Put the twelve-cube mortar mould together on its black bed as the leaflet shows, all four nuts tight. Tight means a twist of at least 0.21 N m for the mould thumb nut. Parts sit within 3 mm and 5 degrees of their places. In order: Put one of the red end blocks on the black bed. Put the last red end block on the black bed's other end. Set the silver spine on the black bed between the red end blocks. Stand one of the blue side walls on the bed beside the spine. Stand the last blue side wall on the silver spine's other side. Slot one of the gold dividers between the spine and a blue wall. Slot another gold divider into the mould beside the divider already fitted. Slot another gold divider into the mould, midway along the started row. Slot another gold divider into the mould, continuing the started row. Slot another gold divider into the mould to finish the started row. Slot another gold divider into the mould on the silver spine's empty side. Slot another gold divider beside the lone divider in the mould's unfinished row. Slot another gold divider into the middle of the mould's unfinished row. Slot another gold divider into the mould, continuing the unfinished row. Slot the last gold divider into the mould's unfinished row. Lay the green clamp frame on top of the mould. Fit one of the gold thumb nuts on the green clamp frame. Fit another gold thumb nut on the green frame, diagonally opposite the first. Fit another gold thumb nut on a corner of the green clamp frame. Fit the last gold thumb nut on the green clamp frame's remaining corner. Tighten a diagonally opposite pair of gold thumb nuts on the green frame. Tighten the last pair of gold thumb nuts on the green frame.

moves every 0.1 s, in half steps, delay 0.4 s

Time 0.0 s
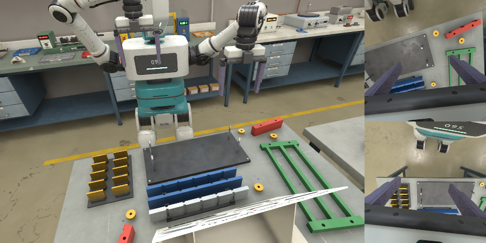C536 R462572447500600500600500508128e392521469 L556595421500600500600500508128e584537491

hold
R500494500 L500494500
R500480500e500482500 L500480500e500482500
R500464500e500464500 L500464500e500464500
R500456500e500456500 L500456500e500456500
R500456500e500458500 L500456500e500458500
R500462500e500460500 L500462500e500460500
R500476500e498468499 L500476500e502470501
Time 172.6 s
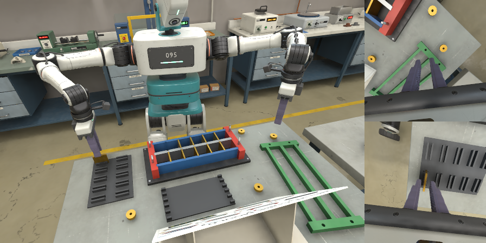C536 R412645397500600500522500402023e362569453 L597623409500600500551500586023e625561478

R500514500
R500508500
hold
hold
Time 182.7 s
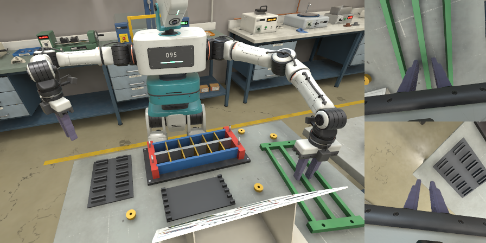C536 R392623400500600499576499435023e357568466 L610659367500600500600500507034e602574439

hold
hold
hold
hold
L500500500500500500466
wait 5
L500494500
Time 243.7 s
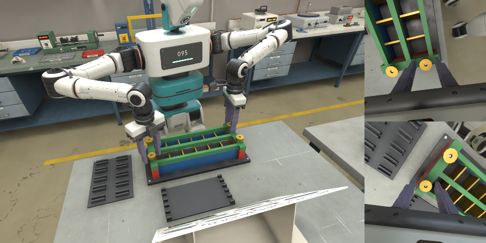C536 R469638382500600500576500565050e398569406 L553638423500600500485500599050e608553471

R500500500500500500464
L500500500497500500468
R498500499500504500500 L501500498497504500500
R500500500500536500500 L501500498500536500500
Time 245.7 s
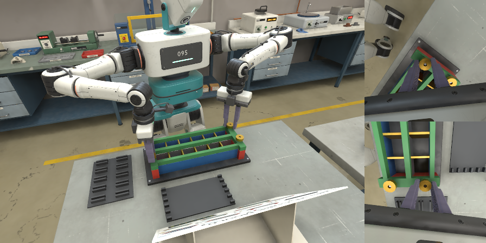C536 R470638382500600500496500400030e398568406 L553638423500600500580500440030e610560471

R501500498500602500500 L500500500500602500500
R501500498500602500500 L500500500500602500500e500500500
R501500498500600500500 L500500500500602500500
R500500497500600500500 L500500500500602500500
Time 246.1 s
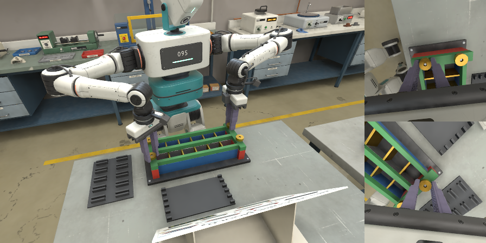C536 R470638382500600500427500431030e398567406 L553638423500600500513500401030e610561471

R500500497500600500500 L500500500500602500500
R500500497499600502500 L500500500500604500500e502502501
R500500497499602502500e500492500 L500500500500604500500
R500500497500602500500 L500500500500602500500
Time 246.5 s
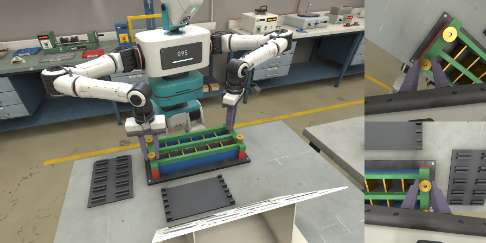C536 R470638382500600500400500502030e398567406 L553638423500600500439500421030e610562471

R498500499500600500500 L500500500500602500500
R498500499500600500500 L500500500500602500500
R498500499500598500500 L500500500500600500500e500502500
R498500499500566500500 L500500500500568500500
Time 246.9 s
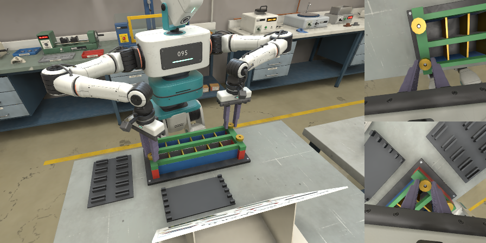C536 R470638382500600500430500572030e398566406 L553638423500600500401500489030e610564471

R498500499500526500500
L500498500500504500500
hold
R498500499500498500511 L500498500500500500511
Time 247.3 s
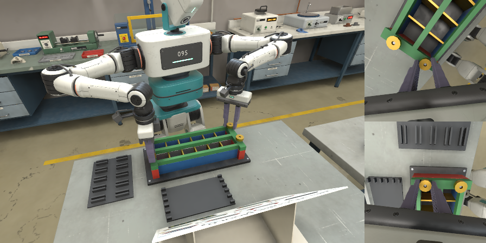C536 R470638382500600500495500600030e398567406 L553638423500600500419500559030e611565471

hold
hold
hold
hold
hold
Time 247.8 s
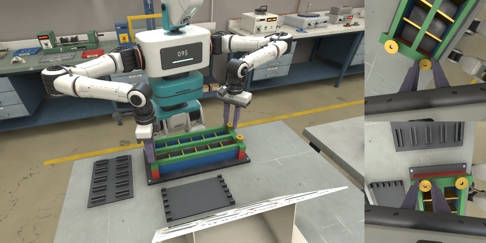C536 R470638382500600500501500600030e398567406 L553638423500600500422500563030e611565471

R502500501500496500500 L500502500500496500500
R502500501500464500500e500494500 L500502500500462500500
R500500500500420500500 L500500500500420500500
R500500500500398500500 L500500500500400500500
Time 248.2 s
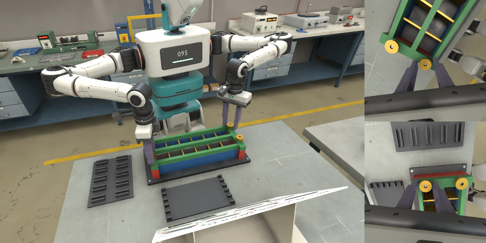C536 R469639382500600500501500600041e398567406 L553638423500600500422500563041e611565471

R500500500500394500500 L500500500500394500500e500492503
R500500500500394500500e500500500 L501500498500394500500
R500500500500394500500 L500500500500394500500
R501500498498394499500 L500500500500394500500
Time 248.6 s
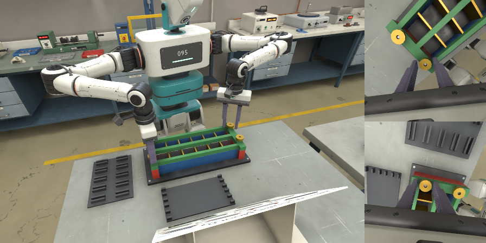C536 R470638382500600500461500592041e398566406 L553638423500600500404500527041e611565471

R500502500500394500500 L499502502500394500500
R500500500500392500500e503496500 L500500500500392500500
R500498500500392500500 L500500500500394500500e499488502
R500498500500394500500 L500498500500394500500
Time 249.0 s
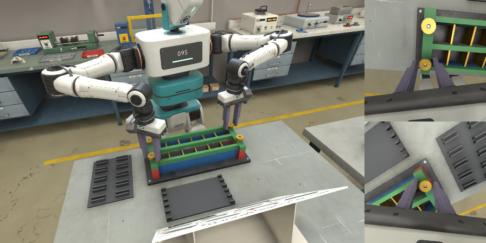C536 R470638382500600500406500534041e399567406 L553638423500600500415500448041e610563471

R500500500500394500500 L500498500500394500500
R500502500500394500500 L500500500500394500500
R500500500500394500500 L500500500500394500500e497492498
R500500500500394500500 L500500500500394500500
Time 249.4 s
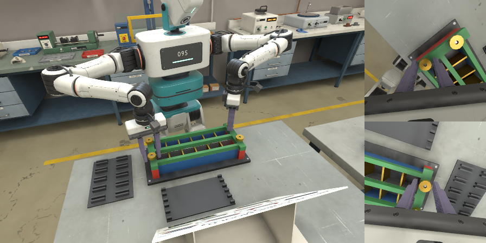C536 R470638382500600500411500454041e399567406 L553638423500600500480500402041e610562471

R500500500500394500500 L500500500500394500500e497488500
R500500500500394500500e503498500 L500502500500392500500
R500500500500394500500 L498500499500392500500
R502500501500394500500 L500500500499394502500
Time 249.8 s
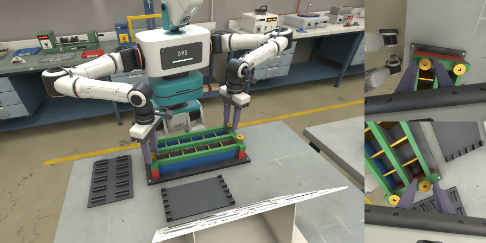C536 R470638382500600500473500404041e398568406 L553638423500600499558499419041e610561471

R500500500500394500500 L500498500499394502500e500490503
R500500500500392500500 L500498500502394501500
R499500502500392500500 L500500500502394501500
R499500502500394503500 L500502500500394500500e497490500
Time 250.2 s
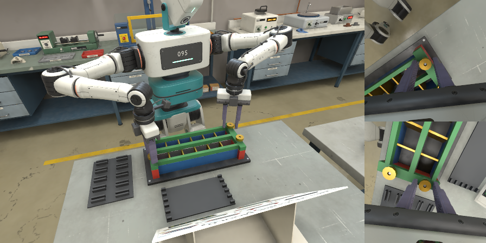C536 R470639382500600500552499415041e398568406 L553638423500600499599500488041e610559471

R500500500499394502500e507496498 L500500500500394500500
R501500498500394500500 L500500500500394500500
R498500499500394500500 L500500500499394502500e496484502
R497500500500394500500 L500500500499394502500
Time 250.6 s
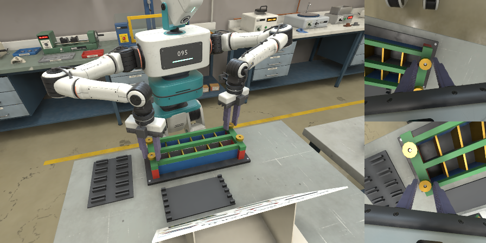C536 R470638382500600500598500480041e398569406 L553638423500600500576500564041e609557471

R500500500500396500500 L500498500500396500500
R500500500499430502500 L500500500500430500500
R500500500499474502500 L500500500500474500500
hold
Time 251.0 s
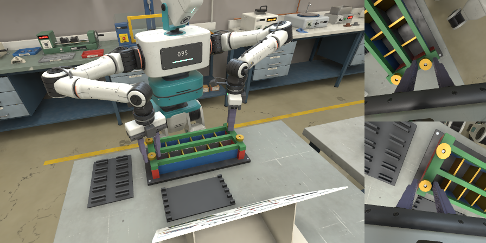C536 R470639382500600500581500558041e398569406 L553638423500600499505501600041e608554471

hold
R500500500500500500460 L500500500500500500460
hold
hold
